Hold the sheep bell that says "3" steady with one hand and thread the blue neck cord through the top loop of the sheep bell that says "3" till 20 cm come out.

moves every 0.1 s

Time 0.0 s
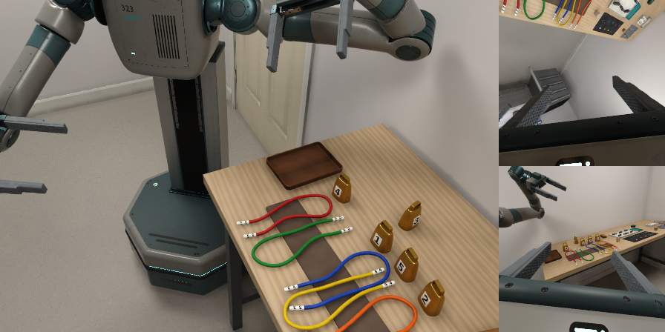C542 R406638402600507497495527404128e327678476 L525597422488550414584459464128e597616493

R499499501 L499499502500500500460
L502505499501500499460
L506516494503500499463
L512530488505501497500
L518544482508501496500
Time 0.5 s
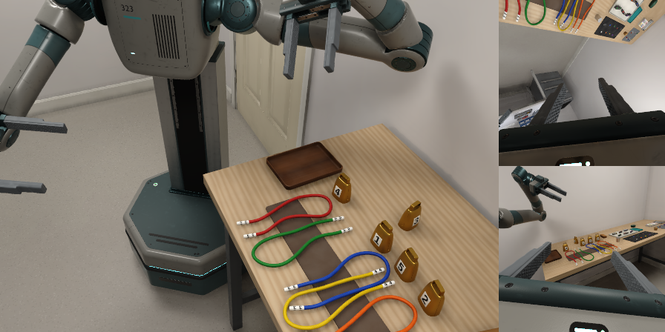C542 R406638402600507497495527404128e327678476 L528603419488553416583459462070e596622490

L522554478510501495500
L524560476511501495500
L525562476511501494500e486555500
L525563476511501494500e495538517
L527562476512501494500e505519529
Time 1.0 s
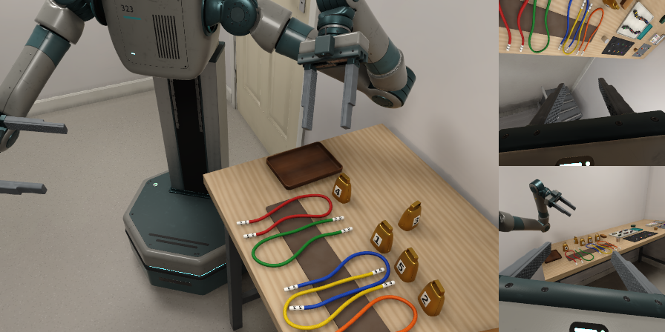C542 R406638402600507497495527404128e327678476 L537625410490565425580460455070e590646486

L529562477513501493500e506510526
L532561479515501492500e505504518
L534560482517502491500e504497510
L537555486519502490500
L538549492520503490500
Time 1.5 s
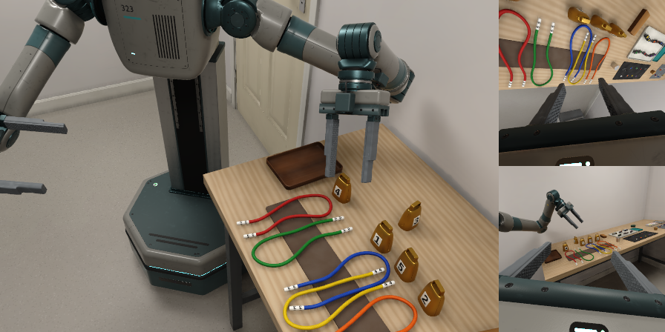C542 R406638402600507497495527404128e327678476 L551652401496583444574464443070e592649494

L539540499521503489500
L538532504522503489500
R499499502 L537524508522503489500
L536518511522503489500
L534513512520502490500e509417498
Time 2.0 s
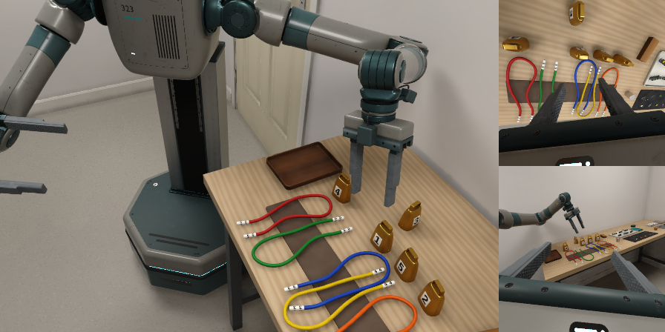C542 R406638402600507497495527404128e327678476 L567665402507596472566475429070e596632493

Re500499499 L531510513518502491500e504402500
L529507513516501492500e497403496
L528508513516502492500e489416488
L529508512518502491500e483433478
L532511512520503491500e478446469
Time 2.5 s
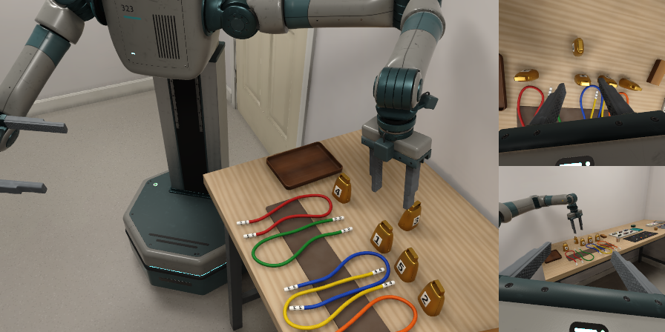C542 R406638403600507497495527404128e327678476 L579669407519598497562486423070e595597491

L534512513521503490500
L534519514520503491500
L534529516517503492500
L529535515512502494500
L521534513
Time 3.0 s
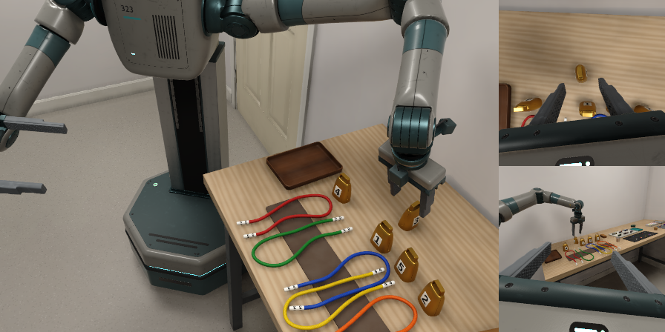C542 R406638402600507497495527404128e327678476 L593680413529593521558500419070e588587478

L512524509
L505512505501500499500
hold
L500499501
hold
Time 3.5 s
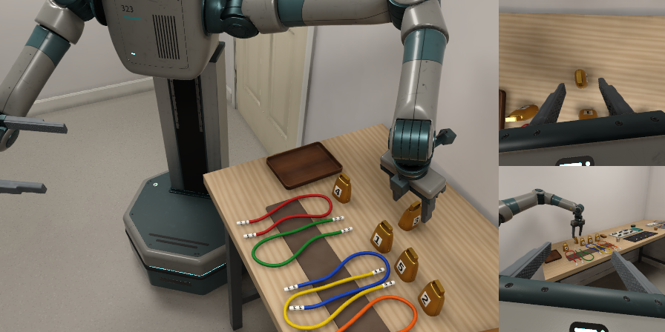C542 R406638402600507497495527404128e327678476 L595685414530593522558500419070e588589477

hold
hold
hold
L499498503
L498497503
hold
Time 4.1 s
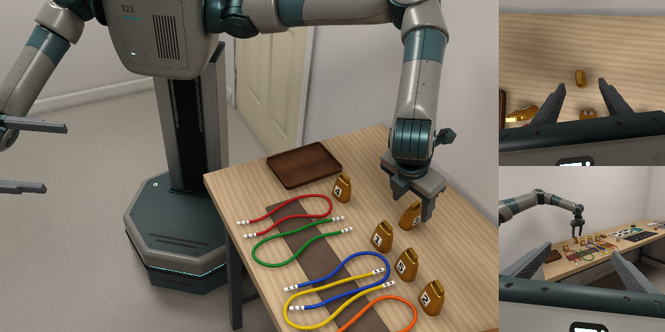C542 R406638402600507497495527404128e327678476 L595685414530593522558500419070e588589477

hold
hold
L502509504500500500492
L505520506
L508531509
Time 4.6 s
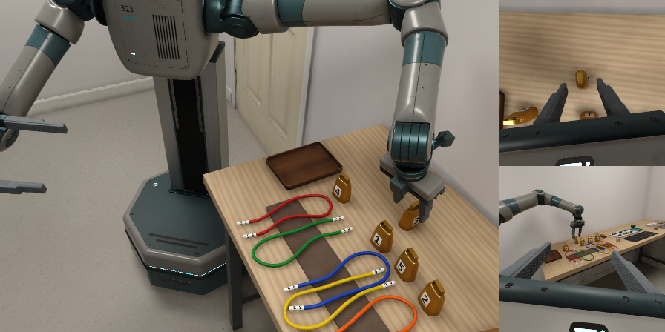C542 R406638402600507497495527404128e327678476 L596689415530593522558501419062e588590477

L510535509499501500500
L509532509
L507525508
L504514505
hold
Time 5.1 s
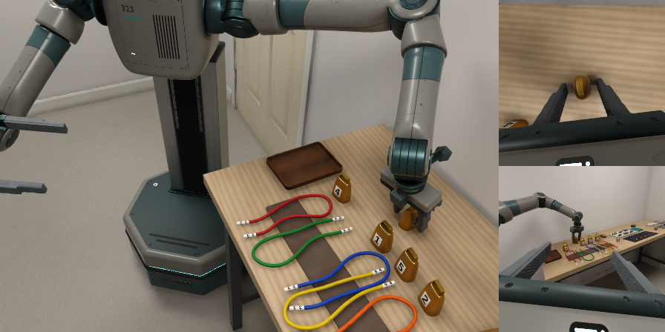C542 R406638402600507497495527404128e327678476 L599700418530593522557500418062e589595477

hold
hold
L500499501500500500460
L500498501500500500460
L499498501500500500460
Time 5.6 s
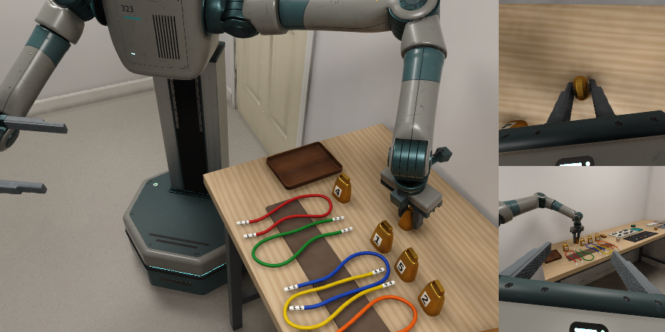C542 R406638402600507497495527404128e327678476 L599700418530593522557500418034e589595477

L499498502500500500467
L498496502
L494488502
L488476503500501499500e502495506
L479463505500503499500e503490511
L470455507500504500500
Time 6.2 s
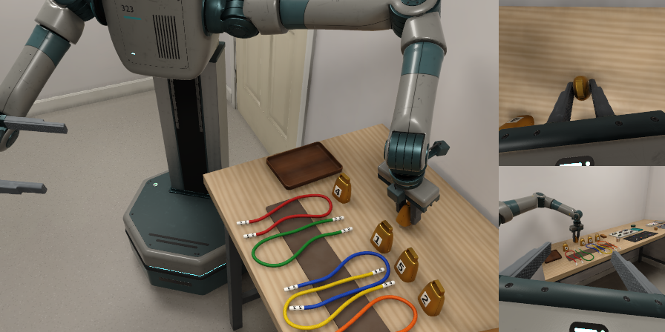C542 R406638402600507497495527404128e327678476 L596695418531593521556500417033e590594480

L457461509500506500500
L445472510501507500500
L436486512501509500500
L432495513501509500500
L430500513500509501500
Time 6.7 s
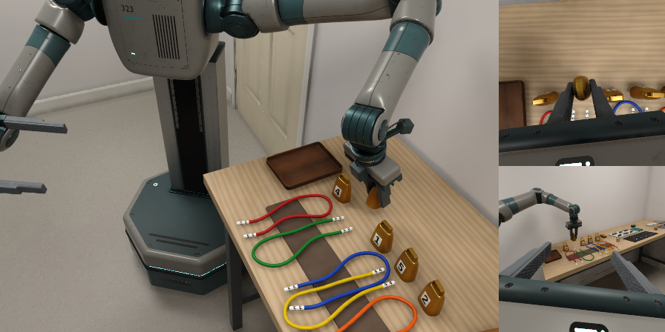C542 R406638402600507497495527404128e327678476 L574684421534592517547499412033e587586478

L430501513500509501500
L429501513500509501500
L429501513500509501500e467481462
L429502513501509501500
L429502513501509501500
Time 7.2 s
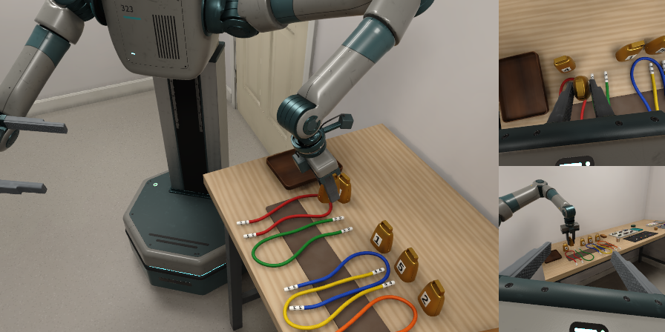C542 R406638402600507497495527404128e327678476 L546685425536592513535499406033e576576464

L429503513501509502500
L429503513500509502500
L430504513500509502500
L432507512500509501500
L440514511501508501500e445502459
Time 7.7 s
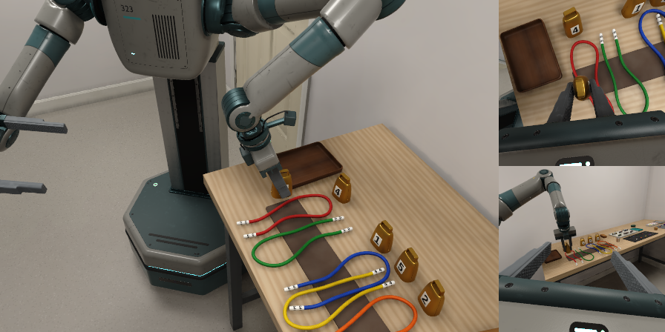C542 R406638402600507497495527404128e327678476 L518686429537592508523499403033e555570447

L449521509501507501500e450510462
L459527508501505501500e458517467
L467529506500504501500e464521471
L476527505500503501500e477526477
L484522503e492529484
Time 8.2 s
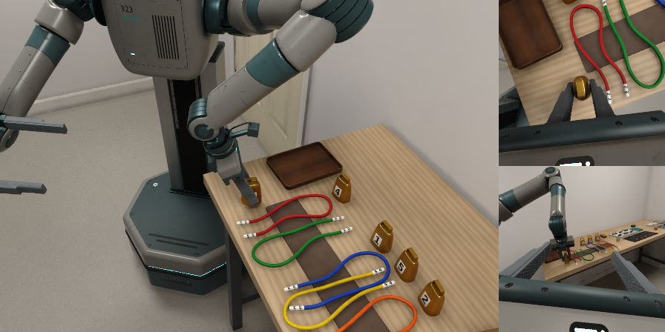C542 R405638402600507497495527404128e327678476 L502696432538592506515500401033e537575433

L492514503e501523491
hold
hold
hold
hold
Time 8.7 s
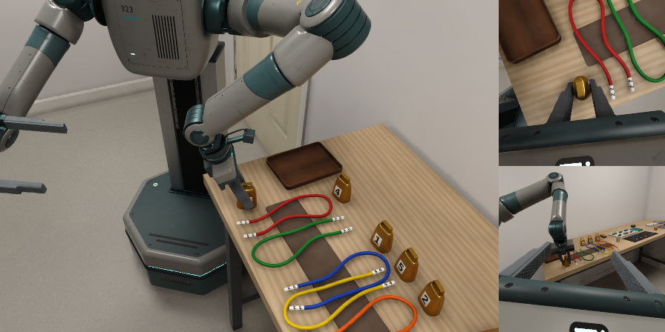C542 R405638402600507497495527404128e327678476 L500700432537593506515500401033e538581431

hold
hold
hold
L501500500
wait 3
L500499501500500500517
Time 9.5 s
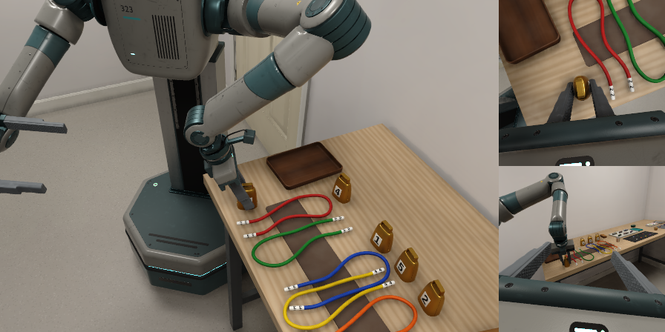C542 R406638402600507497495527404128e327678476 L500700432537593506515500401033e538581431

hold
hold
hold
R501500502500500500460 L499498501
R508504504499499501460 L496489500
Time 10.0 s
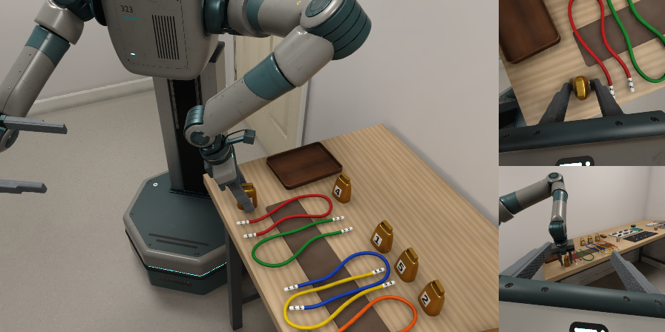C542 R406638402600507497495527404126e327678476 L500700432537593506515500401050e538581431

R517510507498498503460 L492478500
R529517512496497505475 L488466499
R539523516495496507500 L487456499
R546528518494495509500 L489446499
R550530519494495510500 L495440497500500500500e510467521
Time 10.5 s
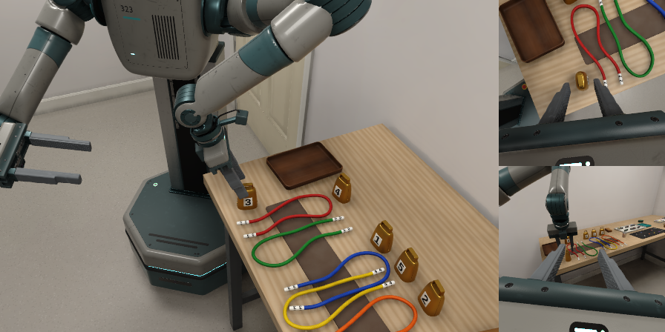C542 R419647407599515501498521402070e331681476 L496684431537593506515500401050e537572435

R551531520494495510500 L505445486499499503500
R551532520494494510500 L516456473499498505500
R551532520494494509500e525509495 L525475459498496508500
R551532519493494509500e526509494 L531492450498496509500
R551532519493494510500e527508494 L534503446498495510500
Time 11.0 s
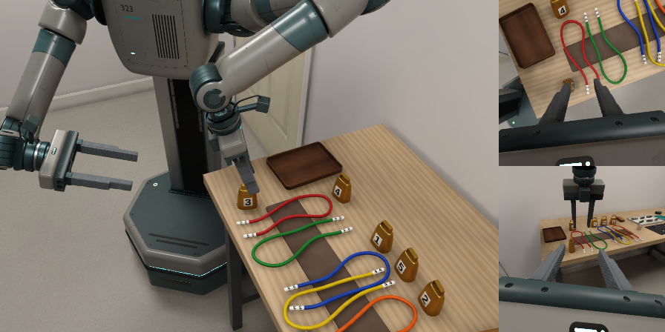C542 R440660416596529507504512401070e340684475 L503672417528596505518500402050e551567446

R551532519493495510500 L534508444497495510500
R550531520494495510500 L534509444497495510500
R550531521494495510500 L534509444497496510500
R549532520494495509500 L534509443497496510500
R549532518494495509500 L535509443496496510500
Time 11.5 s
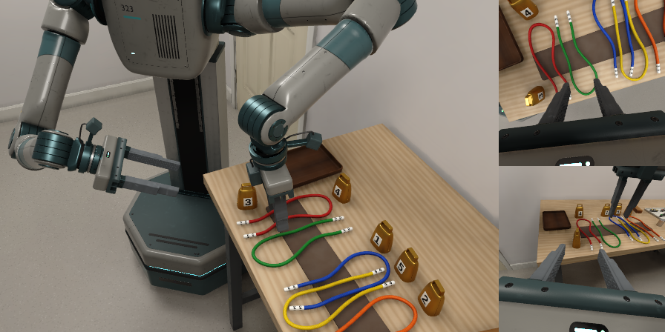C542 R461674423590542511510504401070e350686472 L518675394513599504525501403050e563577450

R549533517495495507500 L534512444496495510500e503517495
R549533515496496506500 L532516447496495509500e496513491
R547532513497497505500 L527527455497496508500e490513486
R542530511 L520536465497497506500e487514483
R534524508 L512538479e485511483
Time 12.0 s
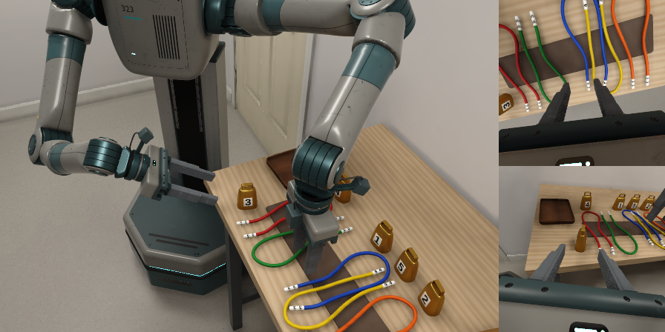C542 R479686428586549513515501401070e364689471 L529684376501600502530501405050e562583447

R525519506499500501500 L506532489
R514510504 L501520497
R506504502 L499509500
hold
hold
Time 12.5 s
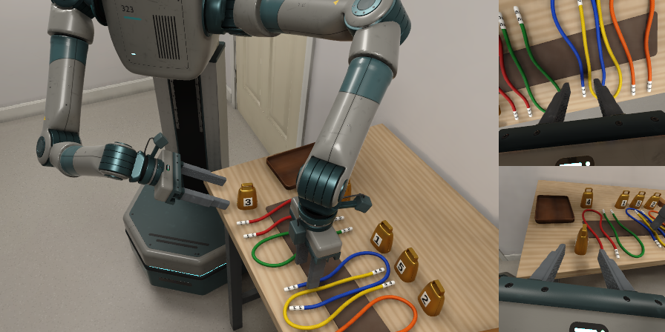C542 R486691430586550513515500401070e368691472 L531692373500600500531500405050e560585443

hold
hold
hold
R499498502
L498498501
R498498502
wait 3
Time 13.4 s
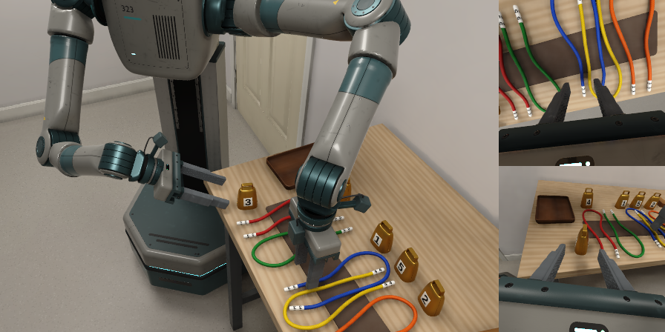C542 R485691430586550513515500401070e368691472 L530692373500600500531500405050e560585443

R509505502500500500492 L500507502500502500464
R519511504 L500516503500505500500
R529517505 L500524503500506500500
R532519505 L500525503500506500500e493511491
R529517504 L499521502e491506491
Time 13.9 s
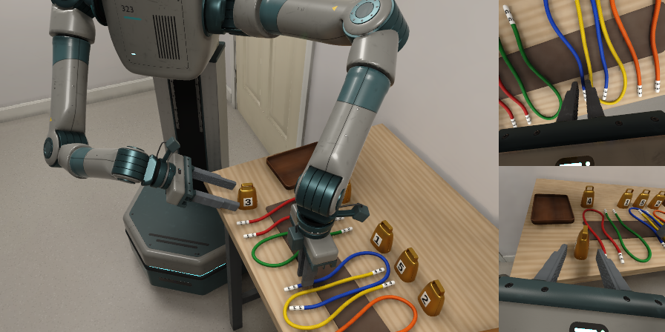C542 R493695431586550513515500401062e374692472 L530699374500600500526500403014e559588442

R522513504 L499515502e490502492
R513507503
R506503502 L499505502
L500504501
hold
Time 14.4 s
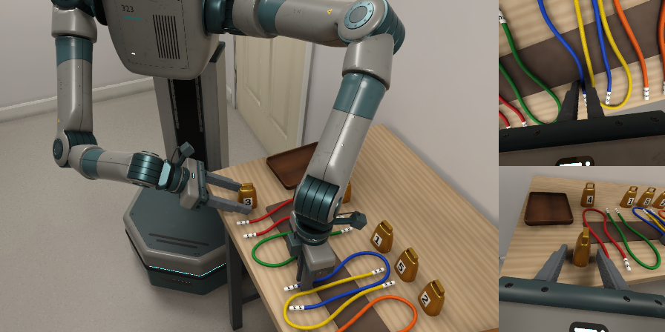C542 R499699432586550513515500401062e378693473 L530703374500600500524500403014e557588440

hold
R499499501500500500460 L500499501499500500486
R499499501500500500460
R499499501500500500460
R499499501500500500490
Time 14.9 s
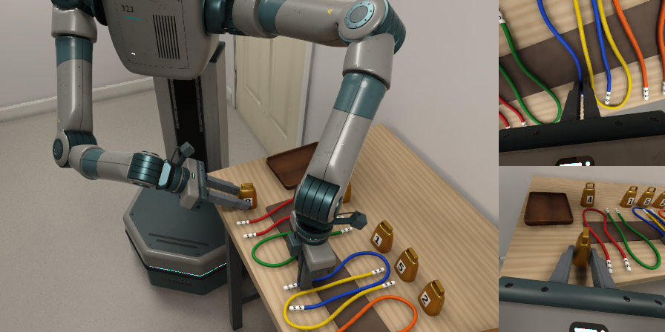C542 R499699432586550513515500401033e378693473 L530703374500600500524500403007e557588440

R500498501500500500490 L500497501
R500496501500500500490 L501487502
R500492500 L503474503500501500500
R500488500 L507457505500503500500
R500484499 L511445509500507500500
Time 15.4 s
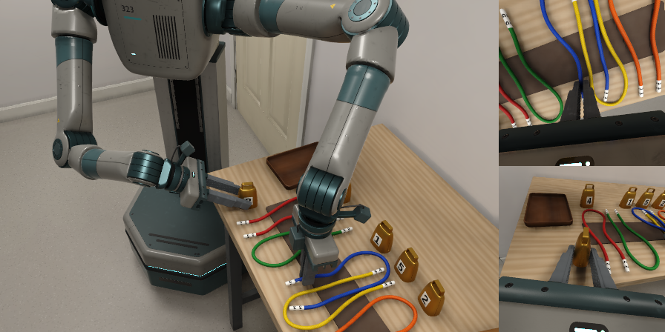C542 R499698432585550513515500401033e379692473 L531699374500600500524500403007e559585443

R500481498e505495495 L516438513499512501500
R501479496500501499500e506493494 L519436517499517501500
R503478494 L521435519499520501500
R504477491 L522435520498521501500
R504478486499501500500 L522435521498522502500e528493537
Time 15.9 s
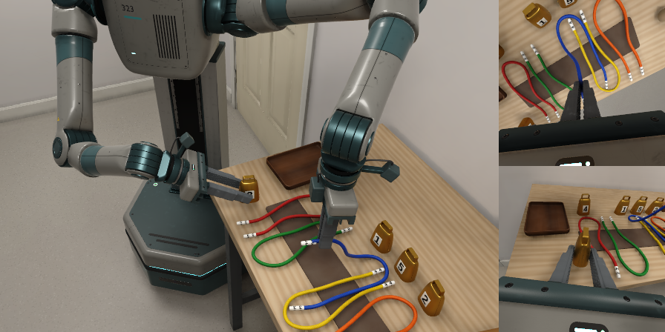C542 R500690429586550512514500401033e380689470 L539672380498600497501497400007e570576458

R505479482499502500500 L522435521498522502500e526496536
R507483480 L523435521499523502500e522498532
R508486478500503500500 L522436521499523501500e518497528
R508490476 L519441518498523501500
R508492475500503500500 L514448515498524501500
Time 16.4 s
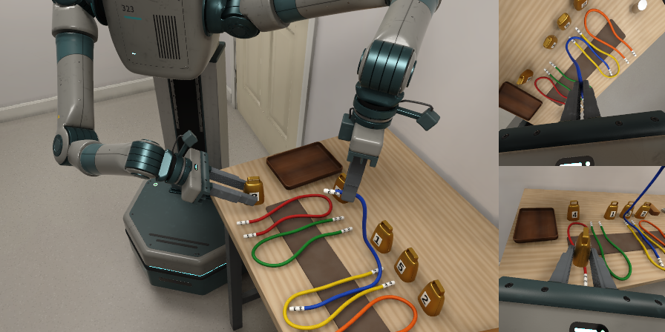C542 R504684421586550510511500401033e385682464 L548646388493600495469493405007e580575473

R508494474 L506462508498524501500
R508495474499503500500 L497477500498524501500
R509495474499503499500 L486494492498524501500
R508495474 L479507486498524502500
R508494474500503500500 L474515482497524502500
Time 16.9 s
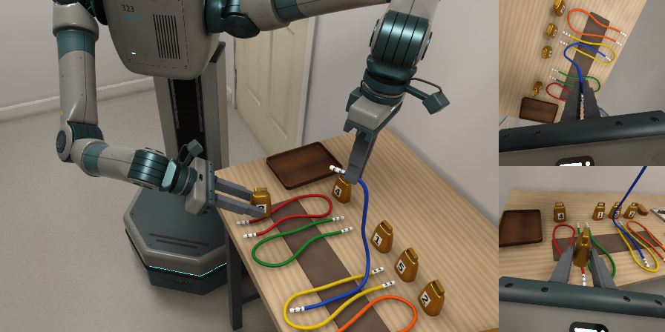C542 R507682410586550507508500400033e390676460 L547638388490599495439490421007e579573472

R509495475500503500500 L472520480497524502500
R509495475 L471521479497524502500
R509495475499503500500 L470522479497524502500
R508494474e513474487 L470522479497524503500
R509494475500503500500e513473487 L470522480497524503500
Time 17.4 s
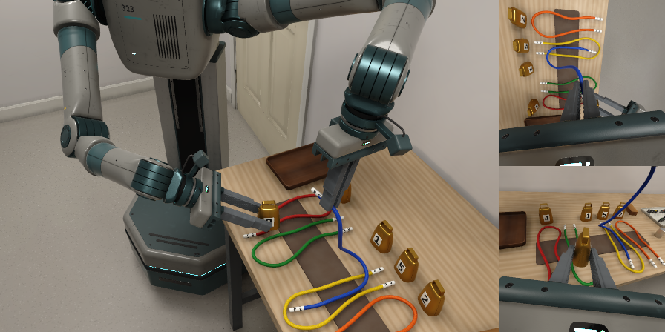C542 R512680399587550504505500400033e396668456 L536647378486599496416486447007e573574462

R508495476500503500500e512471487 L471521480497524503500
R508496477e513472490 L470522480497524502500
R507495479499502500500e514474492 L471522479496524502500
R505495481499502500500e516477493 L470522480496524502500
R504496485e514480495 L472524483497523502500
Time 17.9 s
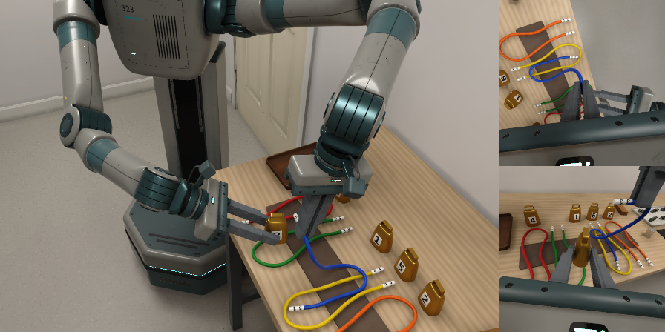C542 R515679389587550502502500400033e401657452 L524656369482598498404482479007e565578451

R504496488500502500500e513482496 L474525489497521502500
R503497491e510484496 L481525499498515502500
R502497493e508485497 L488522507
L495514510
hold
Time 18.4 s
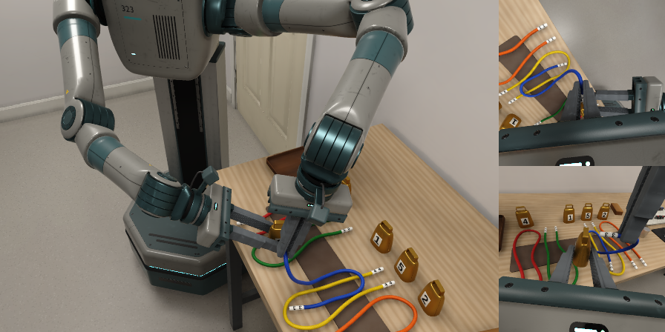C542 R517679385587550501501500400033e404652450 L517666368479598500402479499007e562583446

L499501504500501500500
hold
hold
hold
L499499503502501500500
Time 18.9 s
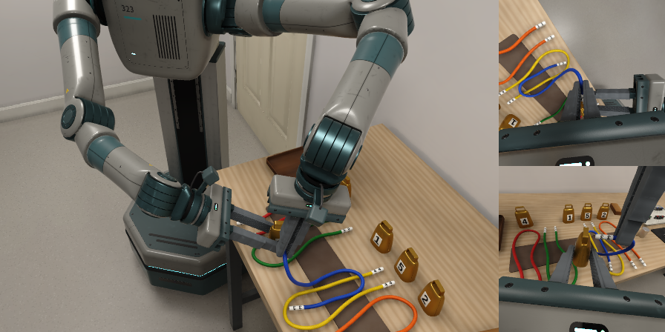C542 R517678384587550501501500400033e404651450 L517667368479598500402479500007e562583446

L499499505503502500500
L498500507505502500500
L498500509505502500500
L499500511504502500500
L500500513
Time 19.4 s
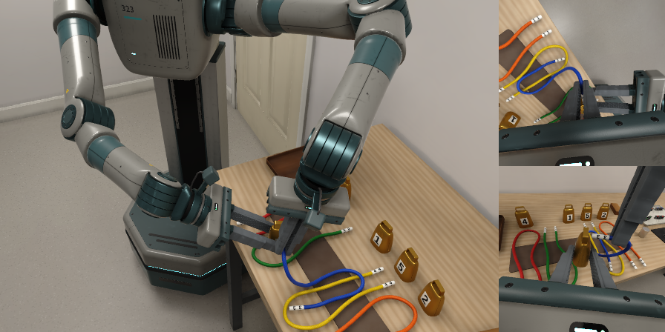C542 R517679384587550501501500400033e404651450 L517667370479598506402479501007e561584445

L500499514
L499499515
L499498514
L499498515
L499498514
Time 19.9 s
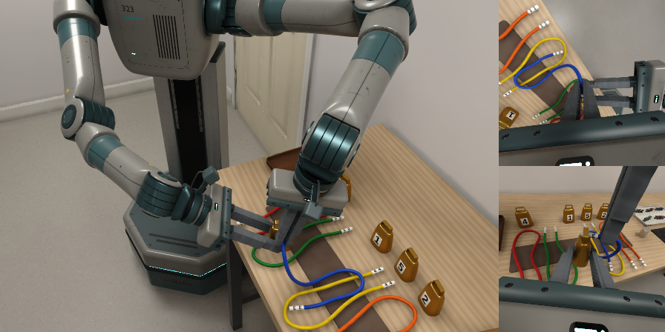C542 R517678385587550501501500400033e404651450 L517668376479598507402479502007e564583448

L499499514
L499498510
hold
hold
hold
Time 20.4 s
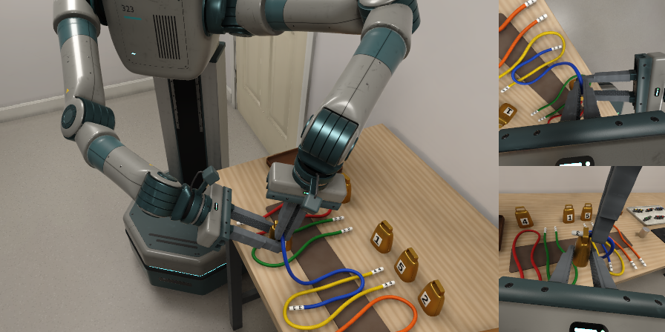C542 R517678384587550501501500400033e404651450 L517667379479597507402479502007e566583450

L500499502500500500514
hold
hold
L499499501
L499497501
